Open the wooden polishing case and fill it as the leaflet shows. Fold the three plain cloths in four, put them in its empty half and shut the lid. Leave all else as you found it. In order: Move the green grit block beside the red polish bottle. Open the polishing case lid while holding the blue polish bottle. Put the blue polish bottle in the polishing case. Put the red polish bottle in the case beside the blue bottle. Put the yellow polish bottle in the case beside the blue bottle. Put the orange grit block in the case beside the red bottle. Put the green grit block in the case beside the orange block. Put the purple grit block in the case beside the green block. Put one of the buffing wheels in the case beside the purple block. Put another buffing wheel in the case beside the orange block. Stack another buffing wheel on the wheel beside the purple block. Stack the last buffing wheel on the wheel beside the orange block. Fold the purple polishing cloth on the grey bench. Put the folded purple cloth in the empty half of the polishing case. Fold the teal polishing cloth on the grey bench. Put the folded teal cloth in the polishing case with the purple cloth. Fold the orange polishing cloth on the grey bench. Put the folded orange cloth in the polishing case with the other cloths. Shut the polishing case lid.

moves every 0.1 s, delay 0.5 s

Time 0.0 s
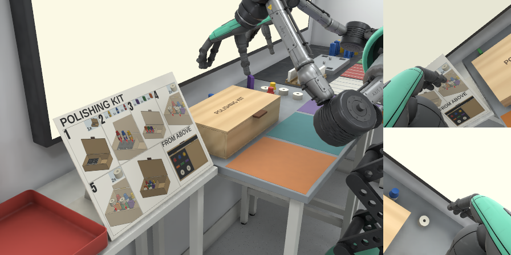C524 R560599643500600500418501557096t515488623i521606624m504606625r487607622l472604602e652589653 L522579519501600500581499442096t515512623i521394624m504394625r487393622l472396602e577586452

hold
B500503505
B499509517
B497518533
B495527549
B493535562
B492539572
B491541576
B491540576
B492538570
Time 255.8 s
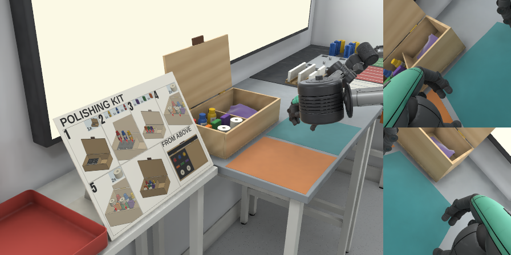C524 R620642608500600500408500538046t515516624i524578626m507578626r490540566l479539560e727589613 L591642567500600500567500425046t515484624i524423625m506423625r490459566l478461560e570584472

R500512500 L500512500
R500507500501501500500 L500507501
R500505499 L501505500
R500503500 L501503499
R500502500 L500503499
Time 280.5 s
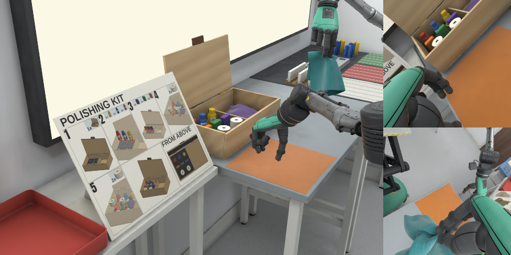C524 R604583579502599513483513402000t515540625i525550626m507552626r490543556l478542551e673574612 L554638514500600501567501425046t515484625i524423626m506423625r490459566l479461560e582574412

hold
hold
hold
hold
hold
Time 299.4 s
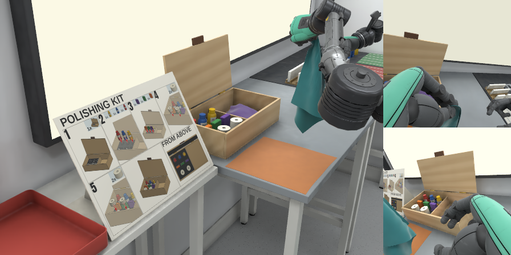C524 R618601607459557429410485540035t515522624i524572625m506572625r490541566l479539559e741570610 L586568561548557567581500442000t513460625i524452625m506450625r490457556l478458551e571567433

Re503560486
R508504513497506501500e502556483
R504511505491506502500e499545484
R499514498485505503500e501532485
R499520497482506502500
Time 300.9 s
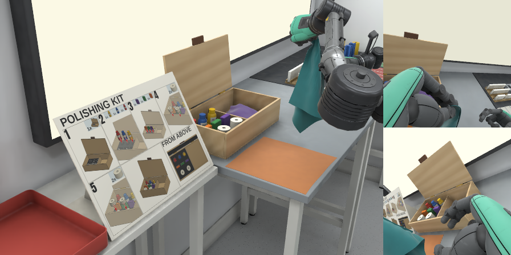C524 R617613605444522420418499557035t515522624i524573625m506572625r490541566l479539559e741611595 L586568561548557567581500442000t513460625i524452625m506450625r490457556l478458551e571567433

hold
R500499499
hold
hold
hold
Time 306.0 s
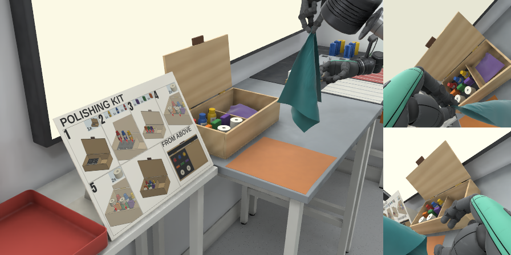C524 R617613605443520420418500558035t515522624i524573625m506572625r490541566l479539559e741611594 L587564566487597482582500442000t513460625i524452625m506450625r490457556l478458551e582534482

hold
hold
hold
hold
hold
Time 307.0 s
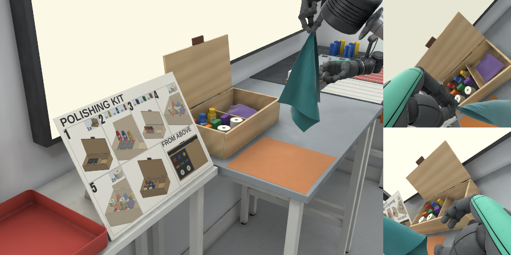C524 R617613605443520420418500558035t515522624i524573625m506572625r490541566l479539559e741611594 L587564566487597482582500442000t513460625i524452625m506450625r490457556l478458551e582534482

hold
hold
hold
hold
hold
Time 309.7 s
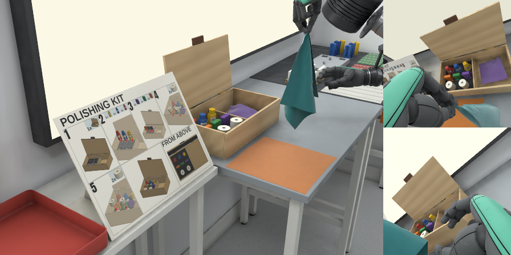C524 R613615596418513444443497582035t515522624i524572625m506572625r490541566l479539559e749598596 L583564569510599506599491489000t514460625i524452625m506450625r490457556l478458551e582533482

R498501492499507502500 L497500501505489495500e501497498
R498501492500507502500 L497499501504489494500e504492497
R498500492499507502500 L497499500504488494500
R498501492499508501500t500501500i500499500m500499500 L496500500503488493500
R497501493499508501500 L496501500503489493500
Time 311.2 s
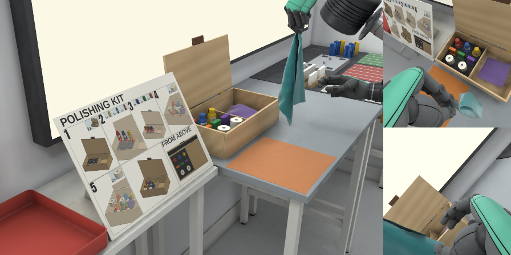C524 R610616587402505478478498598031t515523624i524570625m506570625r490541566l479539559e741611593 L578564571525590536583461540000t514459625i524452625m506450625r490457556l478458551e581535482

R498501492499507501500 L497501500503489493500
R498501493499507501500 L497501500503490493500
R497501493499507501500 L497500500502491494500
R497501494500506501500 L498500500502494496500
R498500495500504501500 L500500500501496498500
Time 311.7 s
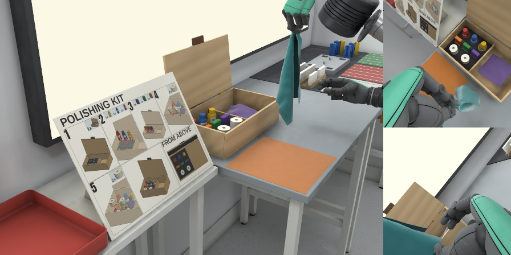C524 R608616583400502493493498600031t515524624i524570625m506570625r490541566l479539559e737622585 L577565571528584546566448554000t514459625i524452625m506450625r490457556l478458551e581535482

R500500497 L500500500501498499500
hold
hold
hold
R500499500500501500500
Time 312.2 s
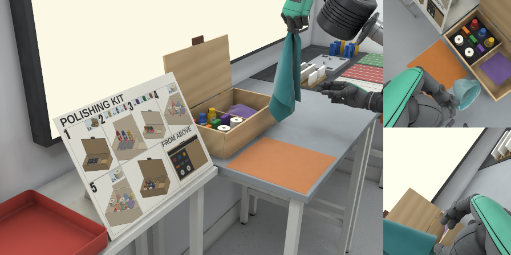C524 R607617581400501503503499600031t515524624i524570625m506570625r490541566l479539559e732629578 L576565572529580553554441560000t514459624i524452625m506450626r490457556l478458551e580537481

hold
hold
hold
hold
hold
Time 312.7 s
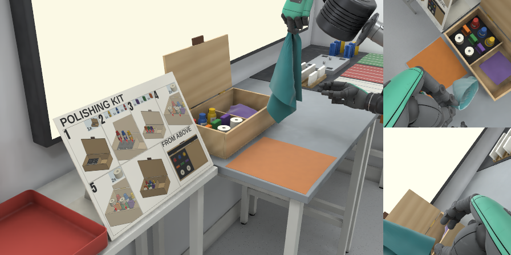C524 R607617580400500503503499600031t515524624i524570625m506570625r490541566l479539559e732630577 L576565572529580553553440560000t514459624i524452625m506450626r490457556l478458551e579537481

hold
hold
hold
hold
hold
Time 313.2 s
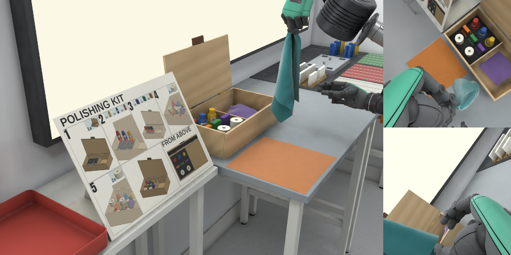C524 R607617580400500504504499600031t515524624i524570625m506570625r490541566l479539559e732630577 L576565572529580553553440560000t514459624i524452625m506450626r490457556l478458551e579537481

hold
hold
hold
hold
hold
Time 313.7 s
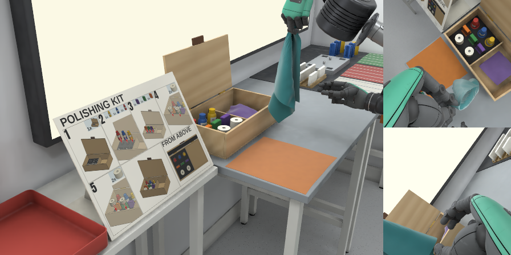C524 R607617580400500504504499600031t515524624i524570625m506570625r490541566l479539559e732630577 L576565572529580553553440560000t514459624i524452625m506450626r490457556l478458551e579537481

hold
hold
hold
hold
hold
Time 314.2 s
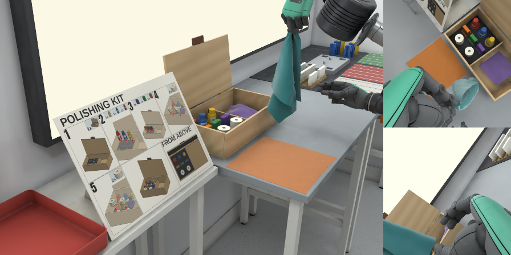C524 R607617580400500504504499600031t515524624i524570625m506570625r490541566l479539559e732630577 L576565572529580553553440560000t514459624i524452625m506450626r490457556l478458551e579537481

hold
hold
hold
hold
hold
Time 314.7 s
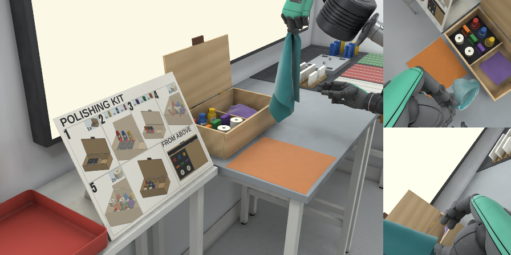C524 R607617580400500504504499600031t515524624i524570625m506570625r490541566l479539559e732630577 L576565572529580553553440560000t514459624i524452625m506450626r490457556l478458551e579537481

hold
hold
hold
hold
hold
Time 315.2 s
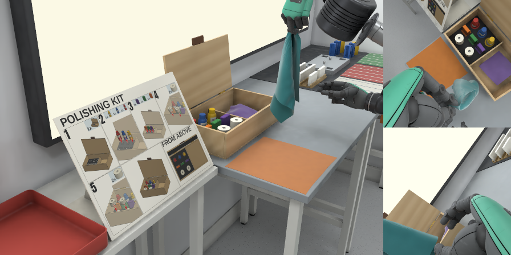C524 R607617580400500504504499600031t515524624i524570625m506570625r490541566l479539559e732630577 L576565572529580553553440560000t514459624i524452625m506450626r490457556l478458551e579537481

hold
hold
hold
hold
R500500498500502500500 L501500501500499500500
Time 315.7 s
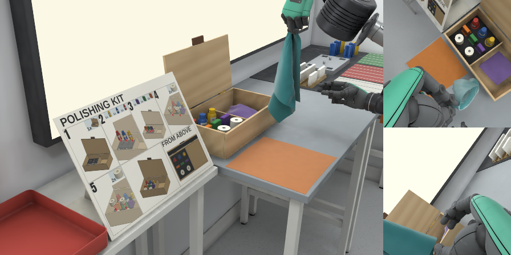C524 R607617580400500504504499600031t515524624i524570625m506570625r490541566l479539559e732630577 L576565572529580553553440560000t514459624i524452625m506450626r490457556l478458551e579537481

R500501496500505500500 L502500502
R500501494500508500500 L504500504500497500500
R500501492500510500500 L505499505500496500500
R500500491500511501500 L507499507500495500500
R499501491500512501500 L507499508500494500500
R499501492500512500500 L508500509500493500500
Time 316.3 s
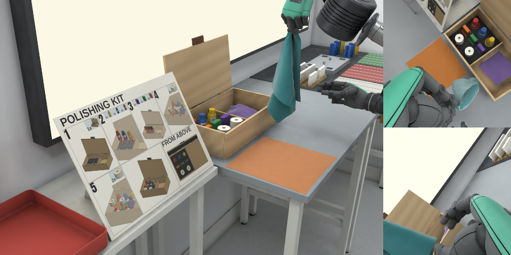C524 R607617580400500506506499600031t515524624i524570625m506570625r490541566l479539559e731631575 L576565572528580554553441561000t514459624i524452625m506450626r490457556l478458551e580537482

R499501492500512500500e481510479 L508500509500494500500
R499501492500512500500t500505499i500497499m500497499r500500499l500500499 L508500509500494500500e507496508
R498501493500512500500t500502500i500499500m500498500r500500501l501500500 L508499509500494500500e509492507
R496502494500512500500t500503500i500498500r500499500 L508499508500493500500
R495500495500512501500t500500501r500500501l500500501 L507499508501494500500
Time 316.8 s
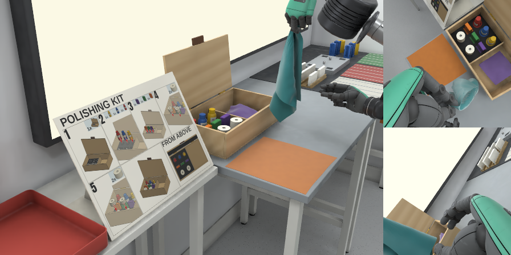C524 R607618577403500526526500597031t515524624i524570625m506570625r490541566l479539559e723638564 L579565576523580556547441565000t514459624i524452625m506450625r490457556l478458551e582536485

R494501495500511500500t500503500m500498500 L507501508500495500500
R494501495500511500500t500501500m500499500 L506500507500495500500
R495501496500509500500t500499500 L504499505500496500500
R497500497500507500500 L503499503
R498500498500504500500t500499500
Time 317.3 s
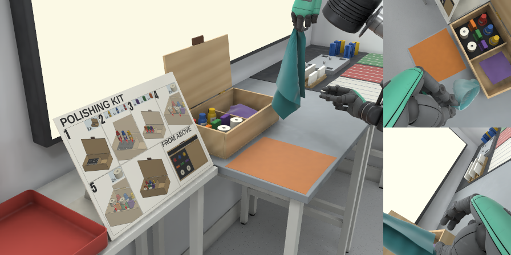C524 R606618575410500544544499590027t515526624i524568625m506568625r490540566l479539559e713642553 L582565580517580558540441570000t514459624i524452625m506451625r490457556l478458551e586534490

hold
R500499500 L500500500
hold
hold
L500500500500499500500
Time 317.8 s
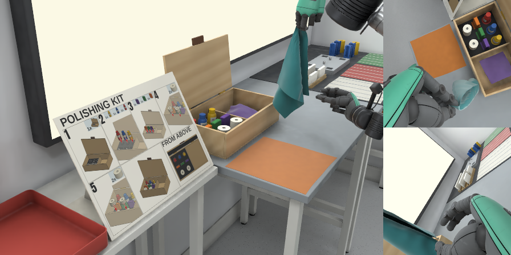C524 R604619573418500558558499582026t515526624i524567625m506567625r490540566l478539560e705643546 L584565583514580559536441572000t514459624i524452625m506451625r490457556l478458551e587534492

hold
R500501501
hold
hold
hold
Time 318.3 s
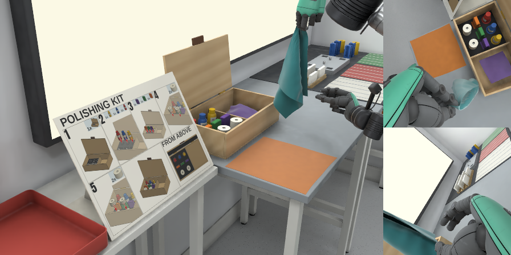C524 R604618573418500558558499582026t515527624i524567625m506567625r490540566l478539560e705643546 L584565583514580559536441572000t514459624i524452625m506451625r490457556l478458551e587534492

hold
hold
hold
hold
hold
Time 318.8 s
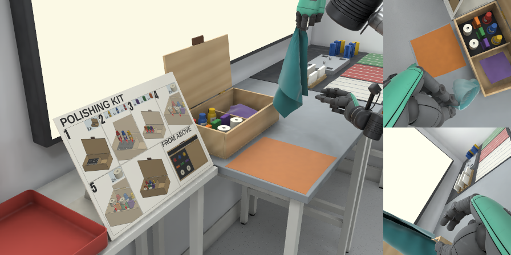C524 R604619573418500558558499582026t515527624i524567625m506567625r490540566l478539560e705643546 L584565583513580559535441572000t514459624i524452625m506451625r490457556l478458551e587534492

hold
hold
hold
hold
hold
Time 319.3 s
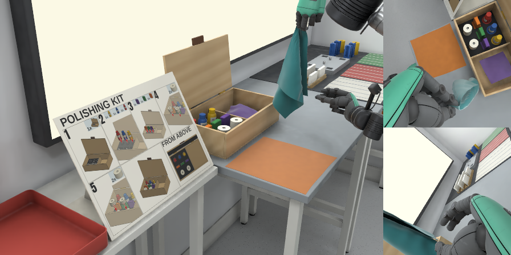C524 R604619573418500558558499582026t515527624i524567625m506567625r490540566l478539560e705643546 L584565583513580559535441572000t514459624i524452625m506451625r490457556l478458551e587534492

hold
hold
hold
hold
hold
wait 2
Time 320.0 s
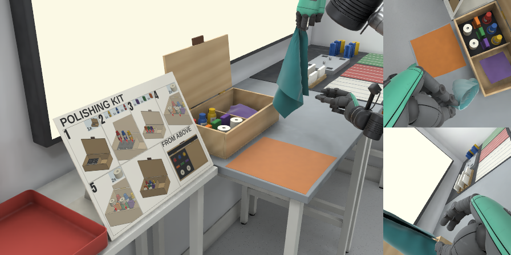C524 R604619573418500558558499582026t515527624i524567625m506567625r490540566l478539560e705643546 L584565583513580559535441572000t514459624i524452625m506451625r490457556l478458551e587534492

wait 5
R498499502
R495499504t500501500
R491498506i500499500m500499500
R489498508i500498500
R488497509t500504499m500498499r500500499l500500499e487500508
R488498509t500501500m500499500l501500500e487499512
R489498507t500504500i500499500m500499500l500500499e488499510
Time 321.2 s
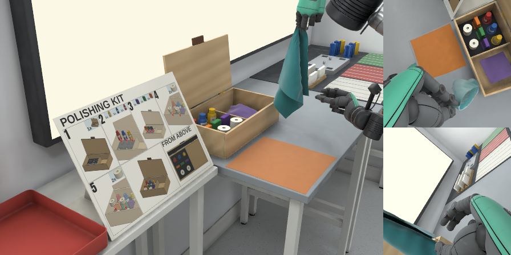C524 R603619574418500558558500582026t515527624i524567625m506567625r490540566l478539560e704643547 L584565583513580559535441572000t514459624i524452625m506451625r490457556l478458551e587534492

R491499506t500500501l501500500
R493499505t500503500i500498500m500499500
R493499505t500499500i500499500r500500501
R494499504e494499505
R496500503e495499508
